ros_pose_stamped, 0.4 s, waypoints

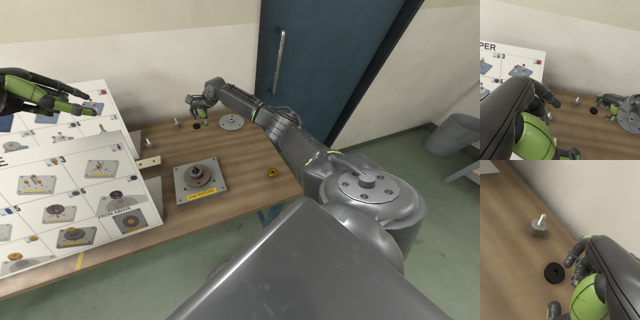R 682 -282 942, -1 15 -99, 100 9 0, 31, tips 15 15 107, 16 79 108, 7 44 74, -10 40 67, -21 39 60. L 524 15 1236, 0 -73 -69, -100 -1 0, 40, tips 15 -9 124, 15 -85 125, 6 -43 74, -10 -40 66, -22 -39 59. Base. Head -39 51. Camera 84 -49 1421, 49 -40 -78, -63 -78 0
right_pose: {position: {x: 0.6817, y: -0.2818, z: 0.9421}, orientation: {x: -0.673, y: -0.735, z: -0.052, w: 0.058}}
right_gripper: {position: 0.0312}
right_thumb: {thumb_x: 0.0154, thumb_y: 0.0150, thumb_z: 0.1075}
right_index: {index_x: 0.0162, index_y: 0.0786, index_z: 0.1079}
right_middle: {middle_x: 0.0065, middle_y: 0.0439, middle_z: 0.0737}
right_ring: {ring_x: -0.0096, ring_y: 0.0401, ring_z: 0.0665}
right_little: {little_x: -0.0207, little_y: 0.0389, little_z: 0.0596}
left_pose: {position: {x: 0.5238, y: 0.0151, z: 1.2355}, orientation: {x: 0.652, y: -0.647, z: 0.280, w: 0.280}}
left_gripper: {position: 0.0399}
left_thumb: {thumb_x: 0.0153, thumb_y: -0.0091, thumb_z: 0.1243}
left_index: {index_x: 0.0150, index_y: -0.0847, index_z: 0.1252}
left_middle: {middle_x: 0.0063, middle_y: -0.0432, middle_z: 0.0739}
left_ring: {ring_x: -0.0103, ring_y: -0.0403, ring_z: 0.0660}
left_little: {little_x: -0.0216, little_y: -0.0395, little_z: 0.0595}
base: {forward: 0.0000, left: 0.0000, turn_left: 0.000}
head: {pan: -0.676, tilt: 0.887}

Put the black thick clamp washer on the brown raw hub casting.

right_pose: {position: {x: 0.7096, y: -0.2759, z: 0.9230}, orientation: {x: -0.701, y: -0.713, z: -0.003, w: -0.002}}
right_gripper: {position: 0.0316}
right_thumb: {thumb_x: 0.0149, thumb_y: 0.0143, thumb_z: 0.1083}
right_index: {index_x: 0.0162, index_y: 0.0787, index_z: 0.1079}
right_middle: {middle_x: 0.0065, middle_y: 0.0440, middle_z: 0.0734}
right_ring: {ring_x: -0.0097, ring_y: 0.0401, ring_z: 0.0666}
right_little: {little_x: -0.0212, little_y: 0.0390, little_z: 0.0597}
left_pose: {position: {x: 0.5233, y: 0.0154, z: 1.2358}, orientation: {x: 0.651, y: -0.647, z: 0.281, w: 0.281}}
left_thumb: {thumb_x: 0.0153, thumb_y: -0.0097, thumb_z: 0.1241}
left_middle: {middle_x: 0.0064, middle_y: -0.0439, middle_z: 0.0734}
left_ring: {ring_x: -0.0103, ring_y: -0.0402, ring_z: 0.0659}
left_little: {little_x: -0.0209, little_y: -0.0396, little_z: 0.0589}
base: {forward: 0.0000, left: 0.0002, turn_left: 0.000}
head: {pan: -0.674, tilt: 0.886}
